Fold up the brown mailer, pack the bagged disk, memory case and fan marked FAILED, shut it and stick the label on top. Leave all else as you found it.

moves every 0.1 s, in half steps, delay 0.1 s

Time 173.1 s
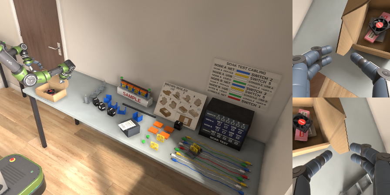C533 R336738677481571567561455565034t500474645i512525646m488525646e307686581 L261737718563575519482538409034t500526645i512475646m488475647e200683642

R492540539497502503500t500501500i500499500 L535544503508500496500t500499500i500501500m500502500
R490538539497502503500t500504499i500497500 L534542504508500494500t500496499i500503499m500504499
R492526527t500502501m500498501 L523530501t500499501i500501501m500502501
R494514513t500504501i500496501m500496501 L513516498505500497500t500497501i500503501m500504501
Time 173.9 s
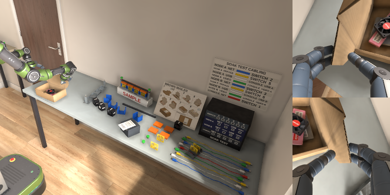C533 R335745684480572566563458565020t500482645i512518646m488519647e310682588 L268745719566572522483543411022t500520645i512480647m488482647e202683642

Rt500505500i500495500m500494500 Lt500495500i500505500m500506500
Rt500505500i500495500m500494500 Lt500495500i500505500m500506500
Rt500505500i500495500m500494500 Lt500495500i500505500m500506500
Rt500505500i500495500m500494500 Lt500495500i500505500m500506500
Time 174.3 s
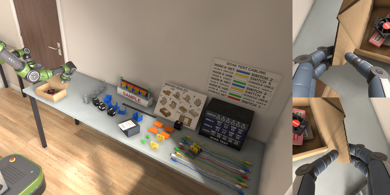C533 R335745684480572566563458565009t500487646i512513647m488513647e310682588 L268745719565572522483542411011t500515645i512486647m488488647e202682643

Rt500505500i500495500m500494500 Lt500495500i500505500m500506499
Rt500501500i500495500m500498500 Lt500495500i500505500m500505499
Rt500505497i500496498m500495497 Lt500500499i500505500m500501499
Rt500512493i500491495m500489494 Lt500495498i500503499m500505498
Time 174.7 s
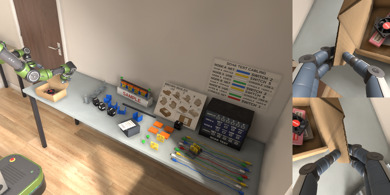C533 R335745684480572566563458565002t500490646i512509648m488509648e310682588 L268745719565572522483542411002t500510646i512491647m488492648e202682643

Rt500519490i500487493m500485493 Lt500488494i500508496m500511495
Rt500519490i500487493 Lt500481491i500513493m500516493
Rt500518491i500487494m500486493 Lt500481490i500514493m500516492
R499496497501502498500t500517491 L497498497500498500500
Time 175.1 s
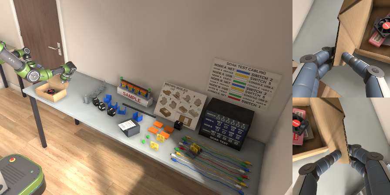C533 R335745684480572566563458566000t500493644i512508646m488508646e310682588 L268745719565572522483542411000t500508645i512492646m488493647e202682643

R493498489505514497500 L493498487503486497500t500483491
R486500479504530499500 L491500476504470495500
R477500472498550508500 L492500464493452496500
R470498470488564519500 L494498458477438499500
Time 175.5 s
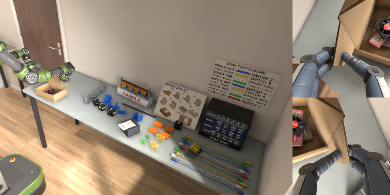C533 R334745683486572568568457560000t500493644i512508646m488508646e307684585 L267746718564572528491543410000t500508644i512492646m488493647e201685639

R464496474480574531500 L501496456463426499500
R460498481477578541500 L507498458454420494500
R458500487481580548500t500516492m500483492 L514500456450418486500t500484492i500512494m500518492
R455500490488582553500 L518500457450418480500
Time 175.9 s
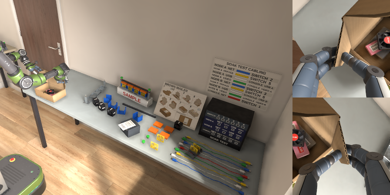C533 R329745679501578562593477527000t500493644i512508646m488508646e300690575 L267746711550578537532523408000t500508644i512493646m488493646e197691627

R452500491497580556500 L520500456453420470500
R450502493505578556500 L525502455458422462500
R451504497516574555500m500486494 L526504458464426453500m500515493
R453508498526570550500 L527506460474430450500
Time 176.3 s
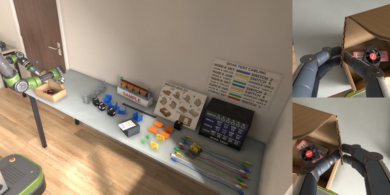C533 R322746678504579561599505486000t500493645i512507645m488507645e294694567 L270746705547579539569494428000t500508645i512493645m488494646e194694618

R456514493539556537500 L518514462493446448500
R460522481548540519500 L507522458514460450500
R465532470554522500500 L493532456533478456500
R472542462557510486500 L485540455546488462500t500482490i500511495m500513494
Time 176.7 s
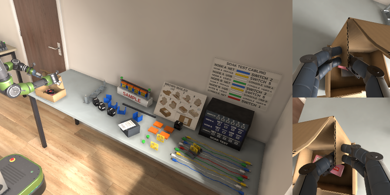C533 R317747677509568573591525465000t500492645i512507645m488506645e288696557 L272747700554568550581475446000t500509645i512494645m488495646e189696608

R478548462557500478500t500518490m500488496 L482546459551498466500
R482552463558496476500 L480552462552506468500
R487554467555492473500 L480554469553510471500
R490556472553490471500 L481556475556512476500
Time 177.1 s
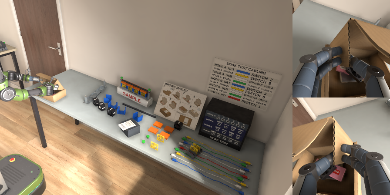C533 R314753672516542589593525472000t500491645i512507645m488506645e283697549 L270754694563542565577475441000t500510646i512494645m488495646e185697599

R495554475549484465500 L481554481558514483500t500481490i500510497m500513495
R501550477541482463500t500514493i500492497m500491497 L483550488556518488500
R501534484529486469500t500505498i500497499m500497499 L486534491542514494500
Rt500499500i500501500m500501500 L493518496524510497500
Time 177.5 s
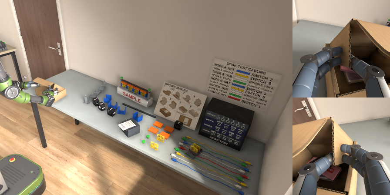C533 R313762668514515598598512485000t500491646i512507645m488506646e289696557 L267762691572514568569489429000t500510646i512494645m488495646e189696609

R499506496t500498500i500503500m500502500
R497500497503496497500t500497499i500504500m500504500
Rt500497499i500504500m500504500
Rt500493499i500509501m500509500
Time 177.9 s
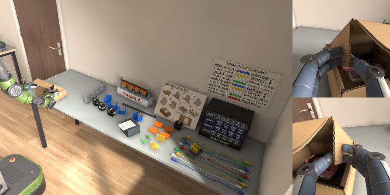C533 R313763667512511599599509487005t500488645i512510645m488510646e290696559 L266763691573511568568491427000t500510646i512494645m488494646e190696611

Rt500494500m500509500
Rm500508501
Ri500501501 Lt500480489i500509496
R500498494i500500501m500500501
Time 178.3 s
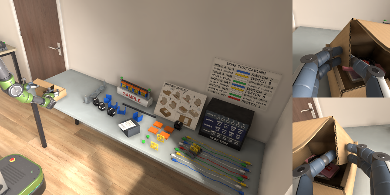C533 R313763667512511599599509487019t500482645i512517646m488519646e291696560 L266763691573511567568491427000t500510646i512494645m488494646e190696611

R497496470m500498500
R493494441
R490490417
R483486409499500502500t500503500i500496500m500496500
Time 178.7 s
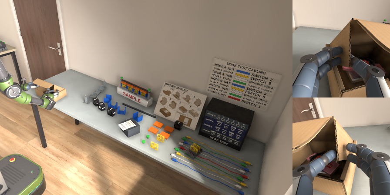C533 R312762663512511599599509487019t500482645i512517647m488518646e289696557 L266763691573511567568491427000t500510646i512494645m488494646e190696611

R460466420489502507500t500502499i500498499m500498499
R434446437477504514500t500501500i500498500m500498500
R412426452462504520500t500503499i500497499m500497499
R408414460454506525500t500510497i500492498m500492498 Li500508497
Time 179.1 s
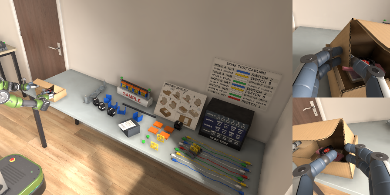C533 R304756650512522597598513485014t500484645i512515646m488515646e274697535 L267763691573511567568492427000t500510646i512494645m488494646e190696612

R417408478454506527500t500499500i500499500m500500501
R434408498456508528500t500505499i500495499m500496499
R459412525456508528500t500497502i500503501m500502501
R481420548456506528500t500503499i500498499m500497499
